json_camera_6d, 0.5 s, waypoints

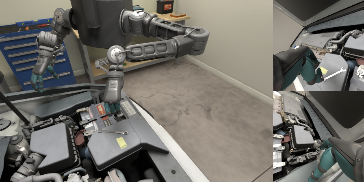R -459 -38 823, 4 80 60, -34 58 -74, 96, tips 15 -12 123, 21 106 124, 4 106 125, -13 107 122. L -98 84 643, 3 80 60, 9 -60 80, 10, tips 17 -29 106, 18 -65 107, 6 -43 74, -10 -40 66. Base. Camera 849, -3 -80 -60
{"right": {"position": [-0.459, -0.038, 0.823], "rotation": [0.938, 0.174, -0.298, -0.343, 0.577, -0.741], "gripper": 0.096, "thumb": [0.015, -0.012, 0.123], "index": [0.021, 0.106, 0.124], "middle": [0.004, 0.106, 0.125], "ring": [-0.013, 0.107, 0.122]}, "left": {"position": [-0.098, 0.084, 0.643], "rotation": [-0.996, -0.033, 0.088, 0.090, -0.595, 0.799], "gripper": 0.010, "thumb": [0.017, -0.029, 0.106], "index": [0.018, -0.065, 0.107], "middle": [0.006, -0.043, 0.074], "ring": [-0.010, -0.040, 0.066]}, "base": [0.000, 0.000, 0.000]}

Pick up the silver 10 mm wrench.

{"right": {"position": [-0.457, -0.037, 0.823], "rotation": [0.939, 0.174, -0.298, -0.342, 0.578, -0.741], "gripper": 0.096, "thumb": [0.015, -0.012, 0.123], "index": [0.021, 0.106, 0.124], "middle": [0.004, 0.106, 0.125], "ring": [-0.013, 0.107, 0.122]}, "left": {"position": [-0.095, 0.084, 0.642], "rotation": [-0.996, -0.033, 0.088, 0.090, -0.593, 0.800], "gripper": 0.010, "thumb": [0.017, -0.029, 0.106], "index": [0.017, -0.065, 0.107], "middle": [0.006, -0.044, 0.074], "ring": [-0.010, -0.040, 0.066]}, "base": [0.010, -0.010, -0.044]}
